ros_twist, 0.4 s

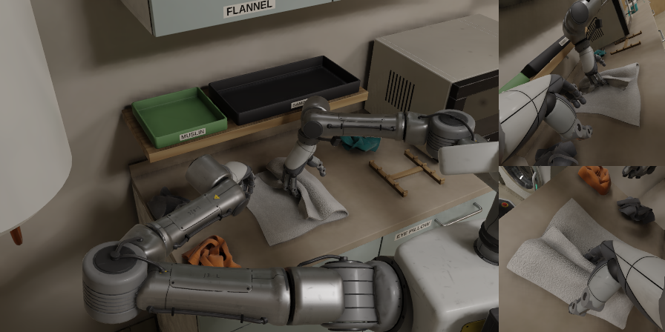R 678 90 43, 9 -42 -90, -18 89 -43, 82, tips 11 2 134, 25 100 135, 6 100 135, -11 100 132. L 555 319 136, 17 -12 -98, -79 57 -21, 47, tips 14 -20 134, 25 -83 135, 7 -84 135, -11 -84 131. Base. Camera -419 521 996, 78 -18 -61, -23 -97 -1

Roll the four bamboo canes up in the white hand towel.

right_twist: {linear: {x: 0.000, y: 0.000, z: 0.000}, angular: {x: 0.00, y: 0.00, z: 0.00}}
right_gripper: {position: 0.081}
right_thumb: {thumb_x: 0.000, thumb_y: 0.000, thumb_z: 0.000}
right_index: {index_x: 0.000, index_y: 0.000, index_z: 0.000}
right_middle: {middle_x: 0.000, middle_y: 0.000, middle_z: 0.000}
right_ring: {ring_x: 0.000, ring_y: 0.000, ring_z: 0.000}
left_twist: {linear: {x: 0.076, y: -0.061, z: -0.062}, angular: {x: 0.14, y: 0.16, z: -0.32}}
left_gripper: {position: 0.038}
left_thumb: {thumb_x: 0.001, thumb_y: -0.002, thumb_z: 0.001}
left_index: {index_x: 0.000, index_y: 0.011, index_z: 0.001}
left_middle: {middle_x: 0.000, middle_y: 0.012, middle_z: 0.002}
left_ring: {ring_x: 0.000, ring_y: 0.011, ring_z: 0.000}
cmd_vel: {linear: {x: 0.000, y: 0.000}, angular: {z: 0.000}}
